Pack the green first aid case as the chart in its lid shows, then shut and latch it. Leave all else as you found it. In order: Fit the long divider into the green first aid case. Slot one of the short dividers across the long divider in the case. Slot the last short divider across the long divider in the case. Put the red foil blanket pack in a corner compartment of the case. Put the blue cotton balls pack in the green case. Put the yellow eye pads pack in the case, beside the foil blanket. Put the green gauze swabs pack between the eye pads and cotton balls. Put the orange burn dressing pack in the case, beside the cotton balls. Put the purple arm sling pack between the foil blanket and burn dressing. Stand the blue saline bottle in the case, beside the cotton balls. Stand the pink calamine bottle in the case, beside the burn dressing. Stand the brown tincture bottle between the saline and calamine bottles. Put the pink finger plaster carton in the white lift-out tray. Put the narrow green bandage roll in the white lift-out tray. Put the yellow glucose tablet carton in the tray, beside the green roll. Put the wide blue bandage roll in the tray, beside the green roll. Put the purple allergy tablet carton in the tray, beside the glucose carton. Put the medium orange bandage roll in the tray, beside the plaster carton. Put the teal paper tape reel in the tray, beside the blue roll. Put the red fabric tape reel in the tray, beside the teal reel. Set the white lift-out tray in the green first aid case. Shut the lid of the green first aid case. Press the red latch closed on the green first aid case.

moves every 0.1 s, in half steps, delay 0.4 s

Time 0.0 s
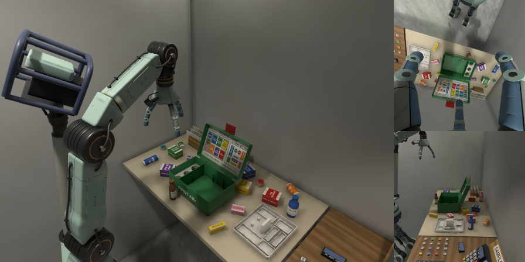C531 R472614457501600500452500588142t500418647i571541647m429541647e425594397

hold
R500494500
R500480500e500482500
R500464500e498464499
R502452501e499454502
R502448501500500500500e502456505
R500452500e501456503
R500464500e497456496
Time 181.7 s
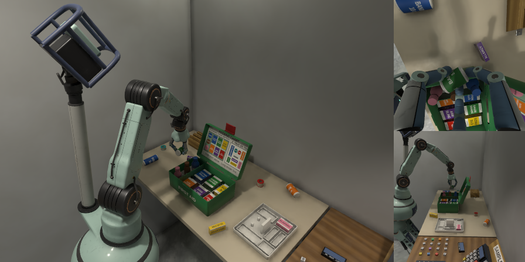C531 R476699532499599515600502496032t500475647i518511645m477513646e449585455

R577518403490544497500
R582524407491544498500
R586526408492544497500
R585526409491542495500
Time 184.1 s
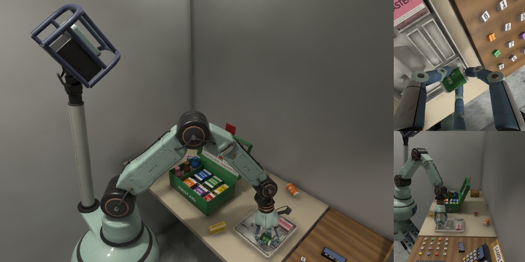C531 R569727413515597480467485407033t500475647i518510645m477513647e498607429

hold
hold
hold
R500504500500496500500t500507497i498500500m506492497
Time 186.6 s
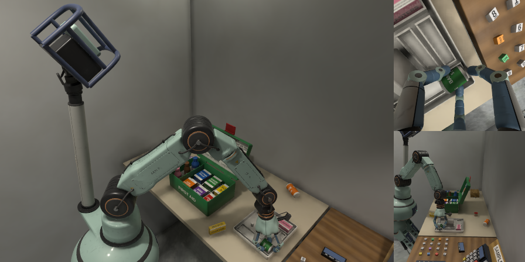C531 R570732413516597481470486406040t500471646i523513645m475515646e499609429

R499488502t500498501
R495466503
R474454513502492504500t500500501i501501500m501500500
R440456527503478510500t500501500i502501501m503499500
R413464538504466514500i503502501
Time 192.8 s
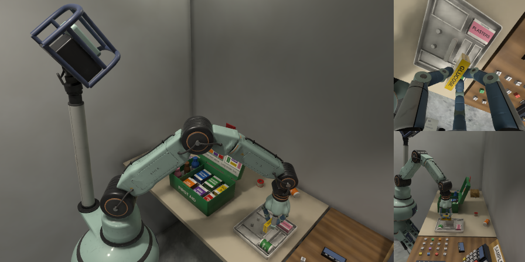C531 R576714425498600503564504423019t500478647i513508646m487508645e499608427

R500508500
hold
hold
hold
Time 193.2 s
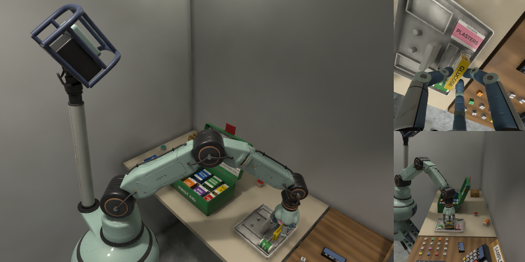C531 R584724424498600503567504426019t500478647i513508646m487508645e508621426

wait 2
R500504497500502500500
R499508494500504500500
R499512494500504500500
R500516497
R500522500
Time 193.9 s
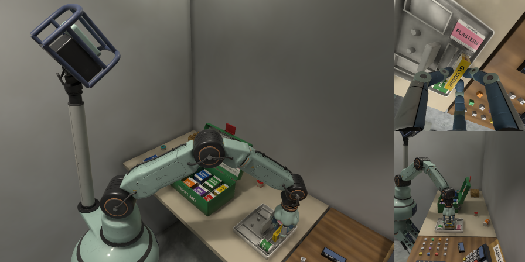C531 R584724424499600503567503426019t500478647i513508646m487508645e508620426

R499522502
R500514500
hold
R500500500
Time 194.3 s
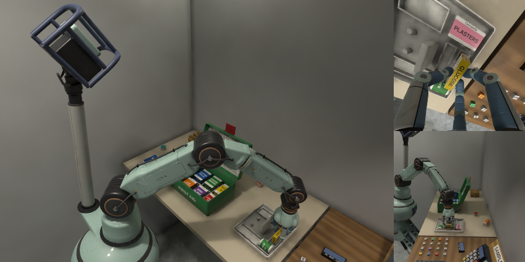C531 R584727423499600503565503424019t500478647i513508646m487508645e509622425

hold
hold
Rt500505498i500497499
Rt500502499i500499500m500499500
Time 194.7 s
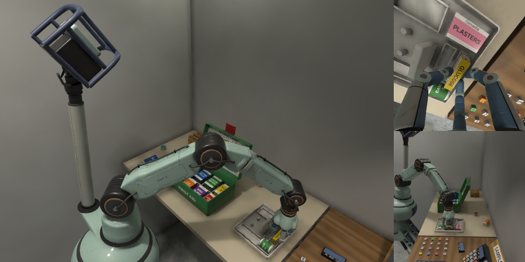C531 R584730423499600503565503424019t500478647i513508646m487508645e509623425

Rt500499500i501501500m499501500
Rt500497500i503502500m497502500
Rt500495500i505502500m495503500
Rt500495500i509504501m492504501
Rt500499500i507503501m493503501
hold
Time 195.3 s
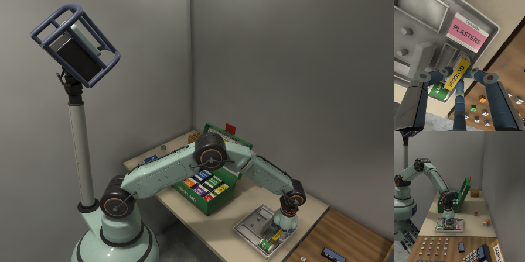C531 R584730423499600503565503424022t500476647i513509646m487509645e509623425

hold
hold
R499476502
R492452507500498500500t500495500i505503500m495503500
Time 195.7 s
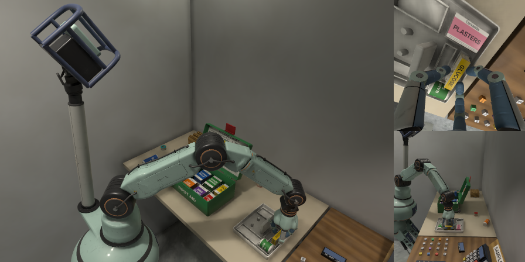C531 R584730423499600503565503424034t500473647i521512647m480513646e509623425

R469444526500488500500t500484500i515508500m485508500
R443448549500478500500i514508500
R425454566498470499500
R414458572500466500500
R409460576500466500500
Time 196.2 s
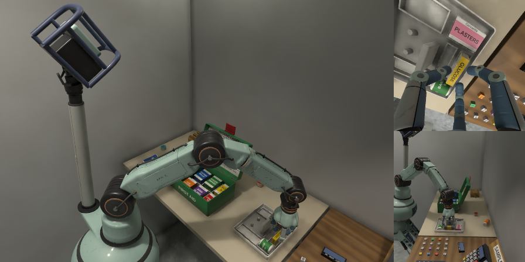C531 R582723424499600503567503426040t500471647i524514647m476514646e505616427

R408460577500466500500
R411460577500466500500
R412460576499466502500
R412460576500466503500
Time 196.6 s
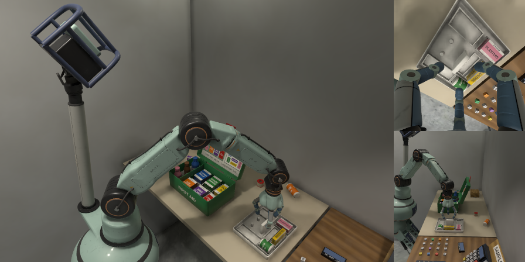C531 R568714437500600503580502440067t500458647i536521647m464521647e495605432

R411460577502466501500
R411462577500466500500
R411462577499466502500
R412462576500466503500
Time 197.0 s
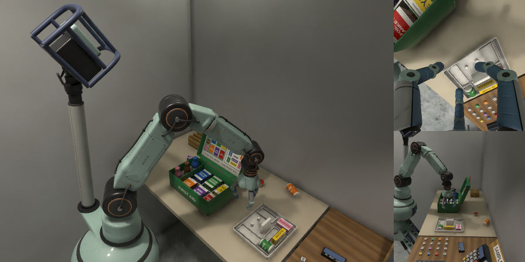C531 R548705454500600502593501463068t500458647i536521647m463521647e478592439

R411462577502464501500
R411472577502464501500
R408480580500464500500
R410492582500466500500
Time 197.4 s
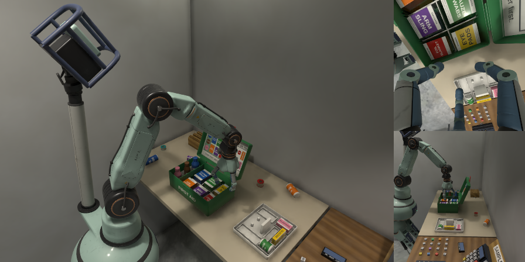C531 R526696473500600501600500492068t500458647i536521647m463521647e459583441

R407504582500464503500
R408518580500464503500
R408528580502466501500
R412534578502466501500
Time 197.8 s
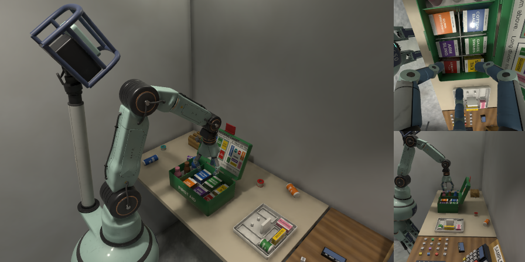C531 R506690490501600501598499519068t500458647i536521647m463521647e450580441

R411538580502464501500
R410540582500466500500
R411540580500466500500
R411540577500466503500
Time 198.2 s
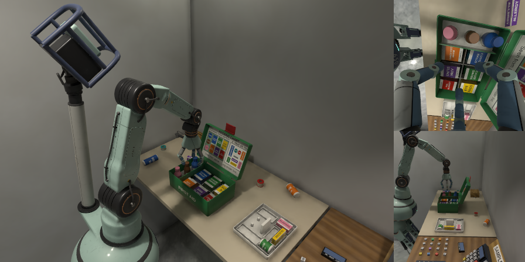C531 R486694507500600501590500544068t500458647i536521647m463521647e448582448

R411538577502466501500
R411538580502466501500
R411538580502466501500
R408540580502466501500
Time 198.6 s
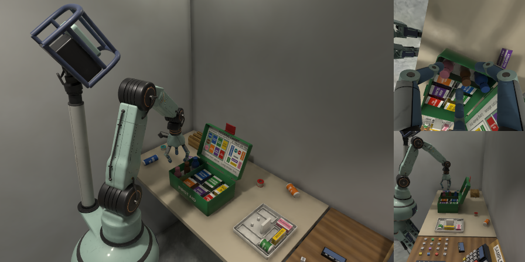C531 R466703525500600500575500566068t500458647i536521647m463521647e446587461

R411540577502466501500
R416538574500468500500
R425534566500472500500
R447536547500478503500
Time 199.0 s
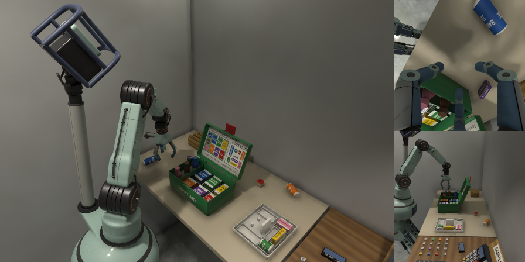C531 R446711542500600500555500583068t500458647i536521647m463521647e441595476

R472534526502488501500
R488520511502496501500
hold
hold
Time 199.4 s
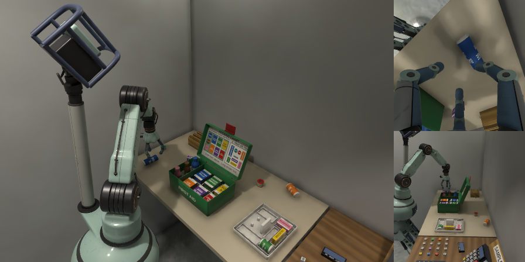C531 R430718555501600499537501593068t500458647i537521647m463521647e434603486

hold
hold
R503516500
R503534500
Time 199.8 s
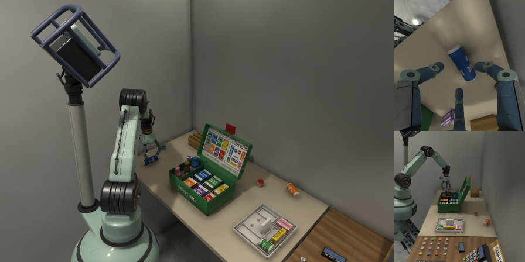C531 R426723559500600499532501595068t500458647i537521647m463521647e433607490

R503542500501502498500
R502540501t500501500i499500500
R500538500t500505499i495497499m505497499
R500532500t500503500i498499500m502499500
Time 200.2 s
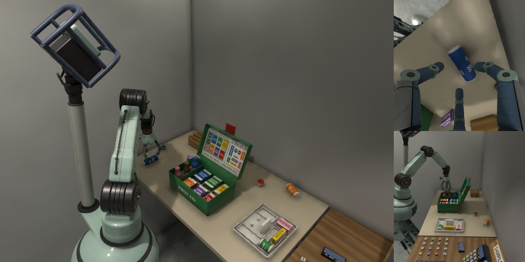C531 R426724559500600500532500595068t500458647i537521647m463521647e433607491

R500518500t500504499i495497499m505497499
Rt500499500i501500500m500500501
R500500500t500499500i501500500
Rt500504500i496498500m503498500
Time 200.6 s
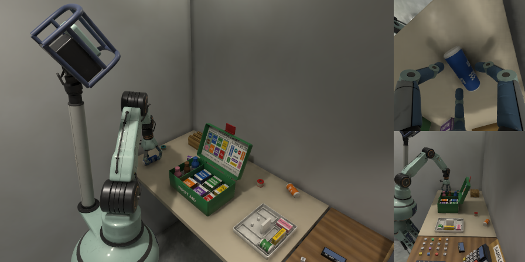C531 R427733559500600500533500595066t500459647i535521647m464521646e433612495

Ri496498500
Rm505497500
Rt500505500i496498500m504498500
Ri496498500m504498500
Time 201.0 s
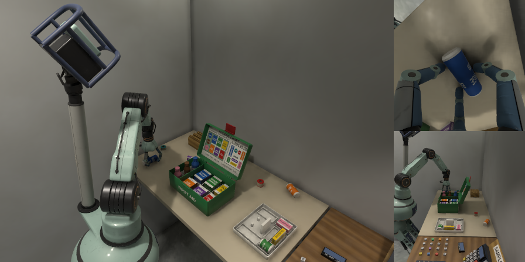C531 R427735559500600500533500595062t500461646i534519646m466519647e433613495

Rt500504500m504498500
Rt500502500i501500500m504498500
Rt500499500m504498500
Rm505498500
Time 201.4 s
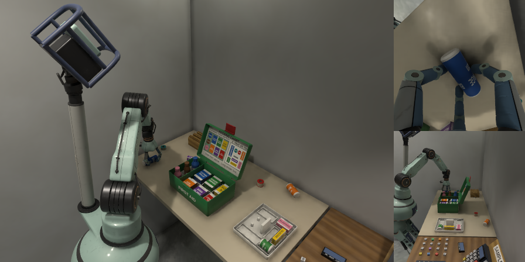C531 R427735559500600500533500595049t500468646i529517646m472516646e433613495

Rt500501500i498499500m502499500
Rt500506499i493496498m505497498
Rt500508498i490495497m507496497
hold
Rt500506498i490495497m507497497
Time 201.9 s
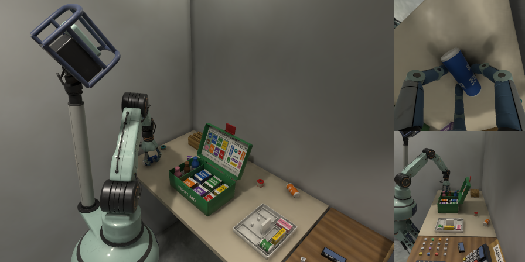C531 R427735559500600500533500595047t500468647i530517647m475514647e433613495

Ri490494497m506499498
Rt500504499
Rm506501499
Ri491494498
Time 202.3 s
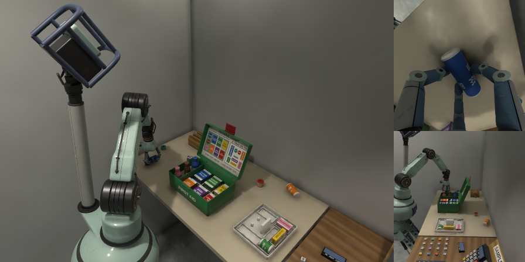C531 R427735559500600500533500595040t500473646i528516646m478511645e433613495

hold
R501488498t500503499
R502466497
R513446487500504500500
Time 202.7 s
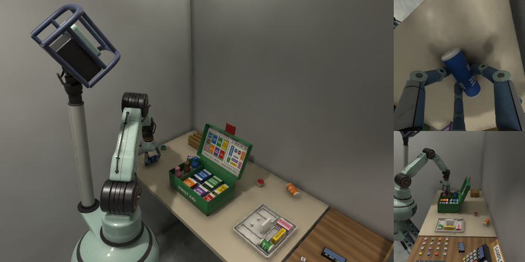C531 R427735559500600500533500595039t500474645i528516646m479510645e433613495

R528438471500512500500
R547434453499520502500
R560430440499524502500
R568428431500528500500i490494496m506502498
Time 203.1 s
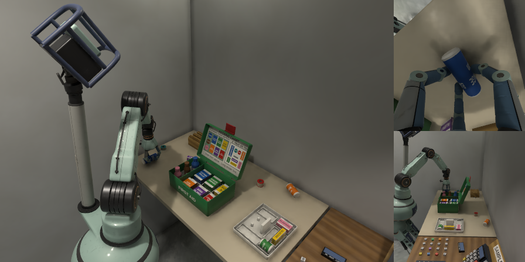C531 R427730558500600500533500594039t500474645i528516647m479511645e433611494

R568434427500528500500
R573442425497528500500i490495497m505498498
R579450420497530500500
R580464418498528499500
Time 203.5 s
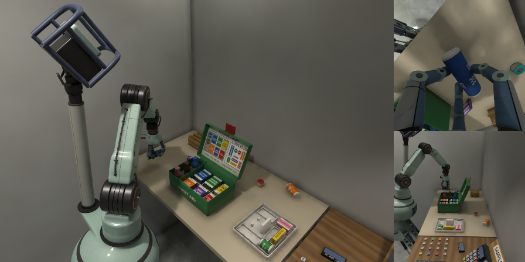C531 R438715547500600501547500588039t500474645i528516647m479511645e438599482

R583474415498528499500m505500499
R584484413498530499500i491494497m506500499
R584496413498528499500
R585500412497528500500m506501498
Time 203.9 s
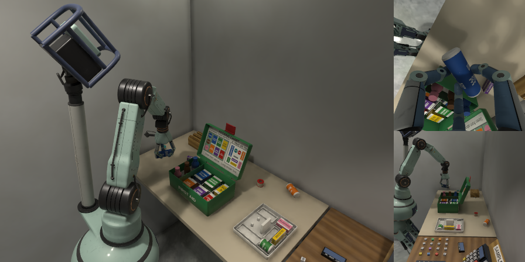C531 R457702528499600501567500574038t500475645i528516647m479509645e444586460

R587500410497528500500
R587502413498528499500
R587502413498528499500
R587502413498528499500
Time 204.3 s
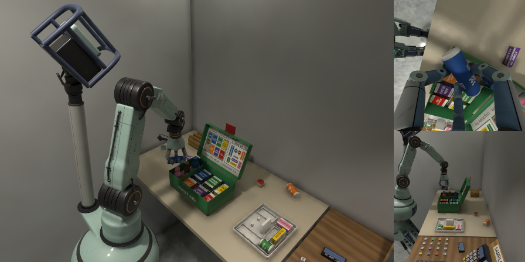C531 R475700508499600501582501557038t500475645i528516647m479509645e447581448

R584500413498528499500
R587500410498528499500
R588502412498528499500
R588506412498528499500
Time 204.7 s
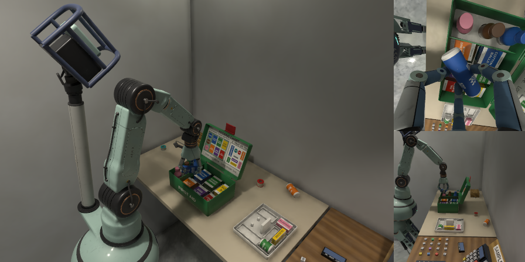C531 R494700489499600501592501539038t500475645i528516647m479510645e449580441

R587508413498526499500
R586516415496528499500
R587526413496530499500
R584538416498528499500
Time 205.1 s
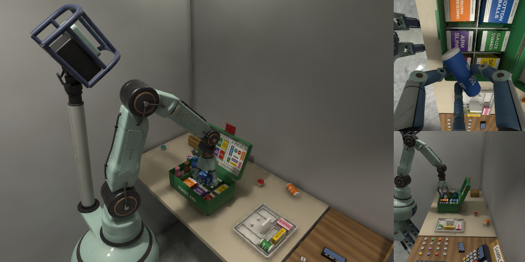C531 R513700469498600502598501518038t500475645i528516647m479510645e455581439

R583548418498528499500
R578554421498528499500
R577562423498528499500
R566564433498524499500
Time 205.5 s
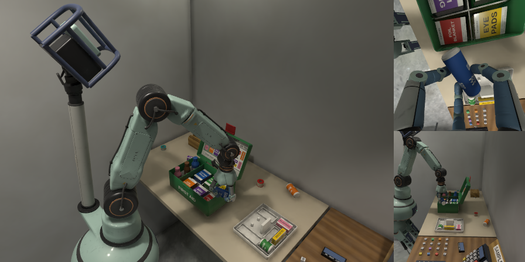C531 R531706450498600501600502496038t500475645i528516647m479510645e468586437

R552566447498520499500
R535560466498514499500
R517554485
R507538495
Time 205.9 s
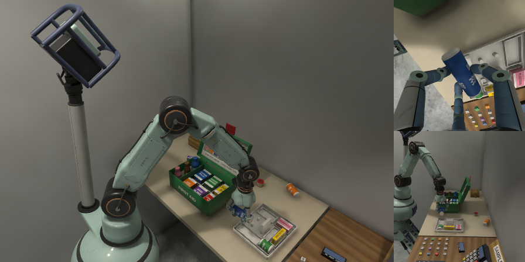C531 R545717435498600501598502478038t500475645i528516647m479510645e481593434

Ri491494497m506502499
hold
hold
Ri490495497m505499498
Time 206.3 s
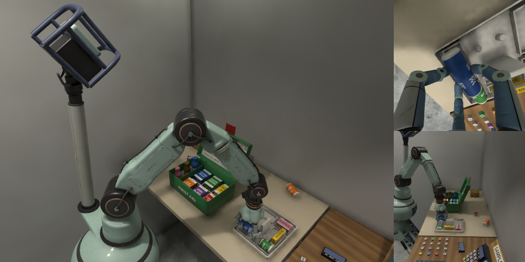C531 R551729429498600500595502470038t500475645i528516647m479510645e493602431

hold
hold
hold
R497506500500502497500m505500499
